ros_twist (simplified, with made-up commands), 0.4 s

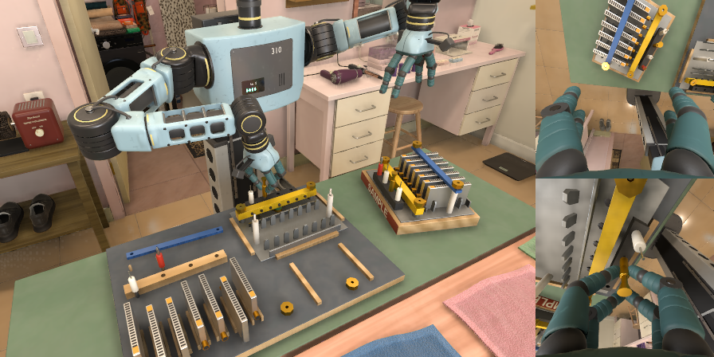R 315 -118 85, -11 27 -96, -94 -34 1, 7, tips 19 -12 130, 19 11 131, -19 6 128, -19 -5 128. L 407 246 292, 0 0 -100, 0 -100 0, 112, tips 19 66 131, 19 -66 131, -19 -66 131, -19 66 131. Base. Camera 964 -510 607, -71 43 -56, 53 85 -3

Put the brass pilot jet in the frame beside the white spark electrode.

right_twist: {linear: {x: 0.000, y: 0.000, z: -0.008}, angular: {x: 0.00, y: 0.00, z: 0.00}}
right_gripper: {position: 0.000}
right_thumb: {thumb_x: 0.000, thumb_y: -0.012, thumb_z: 0.008}
right_index: {index_x: 0.000, index_y: 0.022, index_z: 0.012}
right_middle: {middle_x: 0.000, middle_y: 0.016, middle_z: 0.009}
right_ring: {ring_x: 0.000, ring_y: -0.016, ring_z: 0.009}
left_twist: {linear: {x: 0.000, y: 0.001, z: 0.000}, angular: {x: 0.00, y: 0.00, z: 0.00}}
left_gripper: {position: 0.112}
left_thumb: {thumb_x: 0.000, thumb_y: 0.000, thumb_z: 0.000}
left_index: {index_x: 0.000, index_y: 0.000, index_z: 0.000}
left_middle: {middle_x: 0.000, middle_y: 0.000, middle_z: 0.000}
left_ring: {ring_x: 0.000, ring_y: 0.000, ring_z: 0.000}
cmd_vel: {linear: {x: 0.000, y: 0.000}, angular: {z: 0.000}}
